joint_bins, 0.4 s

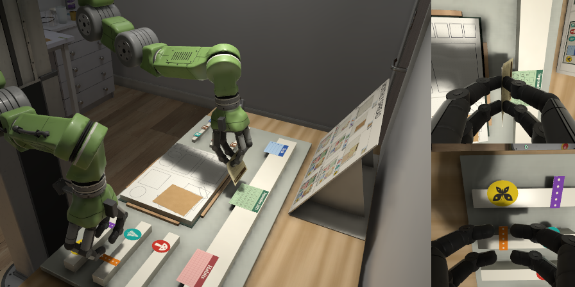R joints 13 -20 58 68 129 136 25, 451 -283 71, 0 1 -100, -2 100 1, 17, tips 19 -17 131, 18 16 131, -18 16 131, -18 -16 131. L joints -14 0 65 37 141 113 -25, 588 82 114, 18 -1 -98, 98 -3 18, 0, tips 18 4 146, 18 -6 146, -18 -6 145, -18 5 145. Torso joints 750. Base. Camera 868 -663 657, -35 77 -53, 90 43 5

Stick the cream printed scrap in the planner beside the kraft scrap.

128 128 128 128 128 128 128 35 128 128 128 128 128 128 128 128 128 128 128 128 91 119 130 135 118 140 152 0 128 128 128 128 128 128 128 128 128 128 128 128 128 128 128 128
